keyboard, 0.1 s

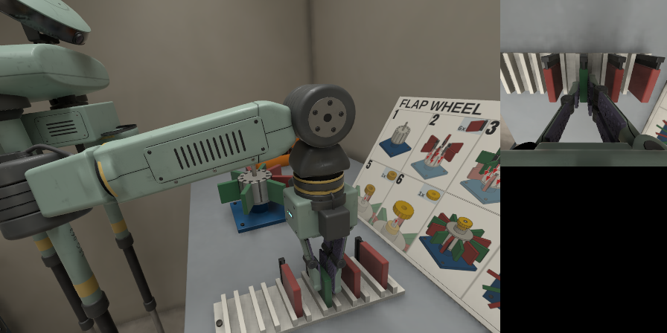R 71 292 283, 0 100 -1, 98 0 22, 11. Base. Camera 349, -5 34 94, 99 14 0

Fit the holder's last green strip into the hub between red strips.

> r7 x11
